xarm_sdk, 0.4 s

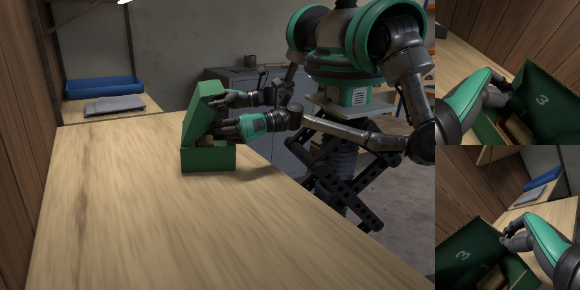R 481 -37 969, 87 42 -27, 47 -87 15, 0, tips 23 43 124, 24 57 127, 7 55 126, -10 43 56, -22 42 51. L 498 164 964, 80 -54 -27, -59 -80 -15, 0, tips 17 -48 122, 24 -55 126, 5 -48 123, -10 -43 56, -22 -42 51. Base. Camera 643 912 1241, -18 -90 -40, -98 20 -1
right.set_servo_cartesian([481.3, -36.8, 969.0, 150.5, -71.7, 56.3])
right.set_gripper_position(0)
right.move_thumb(23.4, 42.6, 123.5)
right.move_index(24.0, 57.5, 126.6)
right.move_middle(7.0, 55.4, 126.1)
right.move_ring(-10.0, 42.9, 56.1)
right.move_little(-21.7, 41.6, 50.9)
left.set_servo_cartesian([498.1, 164.1, 963.6, -150.9, -71.8, -64.3])
left.set_gripper_position(0)
left.move_thumb(17.2, -48.0, 121.5)
left.move_index(23.6, -55.1, 126.1)
left.move_middle(5.3, -48.1, 122.9)
left.move_ring(-10.1, -42.8, 55.6)
left.move_little(-21.9, -41.7, 50.9)
base.move(0.0, 0.0, 0.0)

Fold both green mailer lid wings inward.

right.set_servo_cartesian([471.5, -42.1, 944.5, 152.6, -70.9, 54.9])
right.move_thumb(18.4, 59.6, 116.0)
right.move_index(21.1, 42.9, 121.8)
right.move_middle(5.1, 43.8, 120.3)
right.move_ring(-10.2, 42.5, 55.7)
right.move_little(-21.3, 41.4, 51.0)
left.set_servo_cartesian([492.2, 171.8, 946.3, -151.0, -71.6, -64.3])
left.move_thumb(16.6, -55.0, 118.2)
left.move_index(21.5, -44.4, 122.1)
left.move_middle(5.3, -45.0, 121.3)
left.move_ring(-10.6, -42.3, 56.0)
left.move_little(-21.4, -41.3, 51.3)
base.move(0.0, 0.1, 0.0)
